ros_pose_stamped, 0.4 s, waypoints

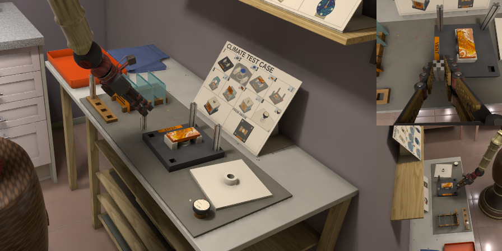R 589 276 153, 65 3 -76, 4 -100 -1, 18. Camera 86 -856 836, 44 73 -52, 88 -48 7
pose: {position: {x: 0.5887, y: 0.2760, z: 0.1529}, orientation: {x: -0.937, y: -0.017, z: -0.348, w: 0.010}}
gripper: {position: 0.0179}

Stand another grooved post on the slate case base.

pose: {position: {x: 0.6157, y: 0.1430, z: 0.1478}, orientation: {x: -0.937, y: -0.007, z: -0.349, w: 0.004}}
gripper: {position: 0.0091}
